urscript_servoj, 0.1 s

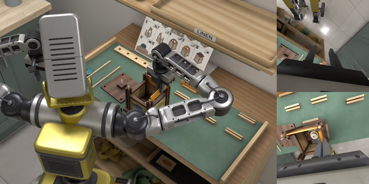R joints 112 69 -94 126 -76 99 88, 341 -267 178, 4 -2 -100, -50 -87 0, 3. L joints 117 65 -88 135 118 -101 67, 277 222 211, 0 0 -100, 10 100 0, 42. Torso joints 358. Base. Camera -671 -367 1235, 67 13 -73, 19 -98 0
servoj([1.9626, 1.2025, -1.6470, 2.1986, -1.3304, 1.7196, 1.5300]) # right
rq_move(248) # right
servoj([2.0505, 1.1427, -1.5356, 2.3554, 2.0542, -1.7576, 1.1660]) # left
rq_move(158) # left
set_torso([0.358])
set_base([0.000, 0.000, 0.0000])

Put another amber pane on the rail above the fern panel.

servoj([1.9735, 1.1976, -1.6957, 2.1818, -1.3260, 1.6908, 1.5131]) # right
rq_move(255) # right
servoj([2.0438, 1.1456, -1.5403, 2.3600, 2.0447, -1.7517, 1.1648]) # left
set_torso([0.361])
set_base([0.000, 0.000, 0.0003])
